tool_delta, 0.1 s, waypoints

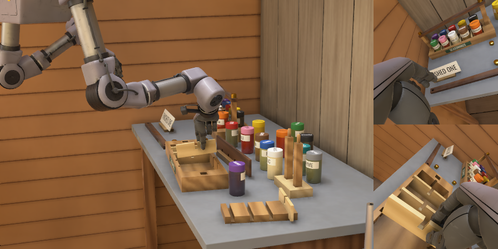R 38 491 1706, 4 100 5, -15 -5 99, 2, tips 15 38 124, 21 54 126, 5 54 125, -12 43 55, -28 40 51. L -325 321 2131, 0 100 0, -81 0 -59, 96, tips 15 12 123, 26 -105 124, 5 -106 125, -16 -106 122, -40 -102 103. Base. Camera 588, -1 24 97, 100 3 0

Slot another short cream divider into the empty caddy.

R503508508500500497499t505535482i498478490m500485491r500500500l500500500 L500501500500500500500t500500500 B500500500
